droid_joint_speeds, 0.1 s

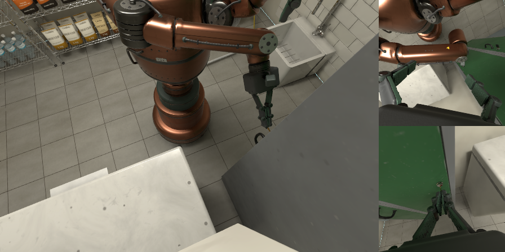R joints 124 -24 -68 59 -119 68 73, 300 516 172, 50 50 -71, 70 -71 0, 3. L joints 31 138 9 97 -34 115 -158, 268 339 518, 0 0 -100, 0 100 0, 138. Torso joints 362. Camera 645 378 777, -34 -16 -92, -39 92 -2

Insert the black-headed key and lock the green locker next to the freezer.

[0.21, -0.02, -0.17, -0.17, 0.29, -0.21, -0.01, 1.00, 0.00, 0.00, 0.00, 0.01, 0.00, -0.01, 0.01, 0.00, 0.004]
